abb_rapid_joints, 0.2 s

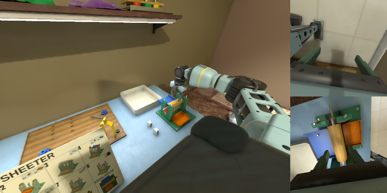R joints 94 71 -86 75 88 -87 92, 460 -571 1001, 0 0 -100, -100 -1 0, 60. L joints -6 16 -26 40 -160 18 -170, 14 324 417, -1 0 -100, 2 100 0, 110. Torso joints 501. Base. Camera 108 -49 1441, 67 -46 -59, -57 -82 0
T_ROB_R: MoveAbsJ [94.0,71.4,-85.6,74.5,88.4,-86.6,92.5], vmax, fine, tool0;
T_ROB_R: g_MoveTo 60.4;
T_ROB_L: MoveAbsJ [-5.8,15.7,-26.3,39.7,-160.2,18.4,-170.0], vmax, fine, tool0;
T_ROB_L: g_MoveTo 110.0;
Set_torso [500.9];
Set_base [0.0,0.0,0.0];

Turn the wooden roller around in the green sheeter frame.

T_ROB_R: MoveAbsJ [91.8,70.8,-86.0,73.7,88.3,-84.4,92.1], vmax, fine, tool0;
Set_base [-0.1,0.1,0.0];
